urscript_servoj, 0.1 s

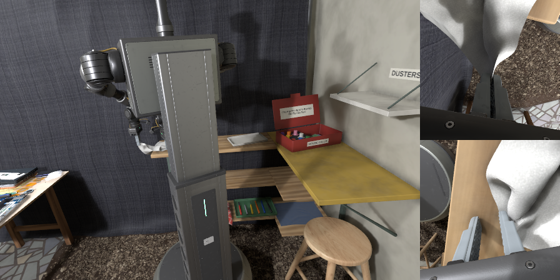R joints 76 -4 -124 75 -55 -6 79, 471 -20 15, 0 0 -100, 100 4 0, 26. L joints 81 9 -121 67 -57 4 36, 573 147 56, 0 0 -100, -91 42 1, 3. Torso joints 838. Base. Camera -852 238 548, 86 -36 -36, -42 -90 -8
servoj([1.3237, -0.0714, -2.1567, 1.3066, -0.9620, -0.1042, 1.3779]) # right
rq_move(196) # right
servoj([1.4094, 0.1621, -2.1077, 1.1644, -0.9953, 0.0631, 0.6346]) # left
rq_move(249) # left
set_torso([0.838])
set_base([0.000, 0.000, 0.0000])

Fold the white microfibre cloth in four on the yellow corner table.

servoj([1.3181, -0.0641, -2.1534, 1.3364, -0.9664, -0.1205, 1.3947]) # right
rq_move(251) # left
set_base([0.000, 0.000, 0.0003])
